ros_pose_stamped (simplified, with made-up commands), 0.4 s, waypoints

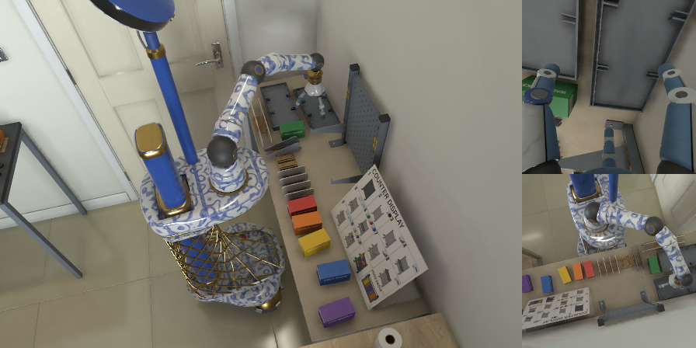R 561 338 899, 1 -1 -100, 92 -40 1, 142, tips 0 -82 147, 71 41 146, -71 41 146. Base. Camera -5 -979 2217, 12 60 -79, 95 -29 -8
pose: {position: {x: 0.5613, y: 0.3375, z: 0.8988}, orientation: {x: 0.837, y: 0.547, z: 0.001, w: 0.005}}
gripper: {position: 0.1421}
thumb: {thumb_x: 0.0000, thumb_y: -0.0823, thumb_z: 0.1469}
index: {index_x: 0.0711, index_y: 0.0412, index_z: 0.1463}
middle: {middle_x: -0.0711, middle_y: 0.0411, middle_z: 0.1461}
base: {forward: 0.0000, left: 0.0000, turn_left: 0.000}

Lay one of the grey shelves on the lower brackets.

pose: {position: {x: 0.5689, y: 0.3394, z: 0.8598}, orientation: {x: 0.879, y: 0.478, z: 0.002, w: 0.002}}
thumb: {thumb_x: 0.0000, thumb_y: -0.0828, thumb_z: 0.1470}
index: {index_x: 0.0714, index_y: 0.0411, index_z: 0.1462}
middle: {middle_x: -0.0710, middle_y: 0.0410, middle_z: 0.1462}
